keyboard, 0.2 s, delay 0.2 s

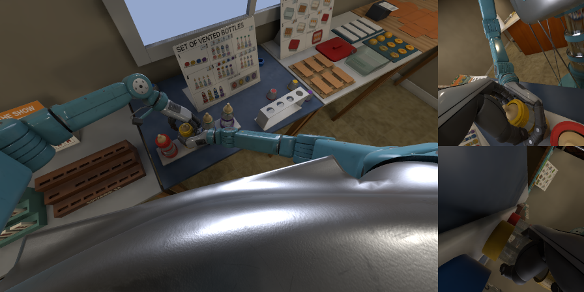R -159 583 341, -65 27 71, -74 0 -67, 14, tips 15 28 122, 21 63 123, 4 52 124. L -134 515 314, -1 100 0, -100 -1 4, 61, tips 15 -9 124, 21 -85 126, 4 -85 126. Base. Camera 646, 0 91 42, 100 0 0

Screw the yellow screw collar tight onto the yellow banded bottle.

R> x14 L> d1 q19
